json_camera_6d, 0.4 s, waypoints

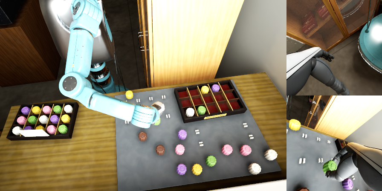R 58 104 833, 7 58 81, 57 -69 45, 20, tips 15 22 124, 15 69 125, 7 44 67. L -379 -339 1691, -26 64 72, -91 8 -40, 96, tips 15 12 123, 21 -106 124, 4 -106 125. Base. Camera 1642, -6 -58 -81
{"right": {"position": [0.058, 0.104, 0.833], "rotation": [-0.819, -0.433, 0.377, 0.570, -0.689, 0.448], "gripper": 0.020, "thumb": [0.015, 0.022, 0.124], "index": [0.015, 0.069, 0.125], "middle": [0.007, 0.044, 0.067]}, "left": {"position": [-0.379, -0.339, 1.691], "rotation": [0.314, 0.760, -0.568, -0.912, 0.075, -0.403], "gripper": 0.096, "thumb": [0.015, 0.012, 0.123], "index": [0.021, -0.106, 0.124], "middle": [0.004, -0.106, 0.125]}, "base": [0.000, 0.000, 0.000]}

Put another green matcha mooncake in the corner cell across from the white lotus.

{"right": {"position": [0.121, 0.032, 0.854], "rotation": [-0.815, -0.439, 0.378, 0.576, -0.686, 0.445], "gripper": 0.004, "thumb": [0.015, 0.028, 0.124], "index": [0.015, 0.063, 0.124], "middle": [0.007, 0.045, 0.067]}, "left": {"position": [-0.379, -0.339, 1.692], "rotation": [0.314, 0.760, -0.569, -0.912, 0.075, -0.403], "gripper": 0.096, "thumb": [0.015, 0.012, 0.123], "index": [0.021, -0.106, 0.124], "middle": [0.004, -0.106, 0.125]}, "base": [0.000, 0.000, 0.000]}
